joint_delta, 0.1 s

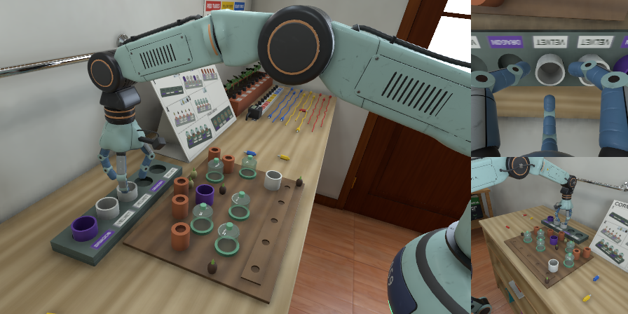R joints 0 64 42 0 68 -62, 679 6 78, -1 0 -100, 46 89 0, 57, tips 0 -37 146, 31 18 146, -32 18 147. Torso joints 292. Base. Camera 279 454 481, 26 -83 -49, -93 -35 11

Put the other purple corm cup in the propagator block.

R507441588501472478501t500500500i500500500m500500500 B500500500
